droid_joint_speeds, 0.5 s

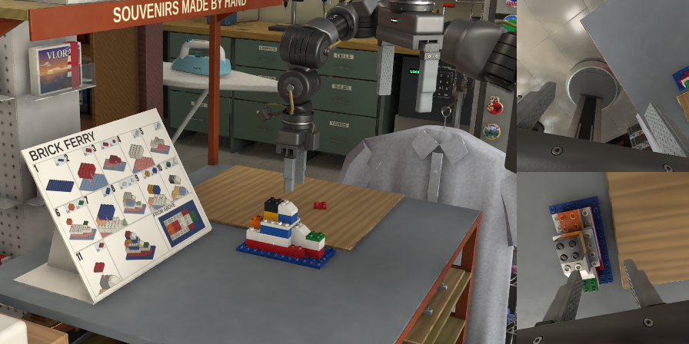R joints 116 63 -125 112 -74 6 -2, 441 -455 146, 1 0 -100, -66 -75 0, 51. L joints 155 -7 -136 95 -26 60 -159, 458 6 427, 0 0 -100, 0 -100 0, 110. Torso joints 757. Base. Camera 992 965 639, -30 -91 -30, -95 30 3

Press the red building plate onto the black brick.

[0.06, 0.58, -0.08, -0.07, -0.13, -0.19, -0.94, 0.53, 0.00, 0.01, 0.00, 0.01, 0.00, 0.00, 0.00, 0.00, 0.001, 0.000, 0.000, 0.000]
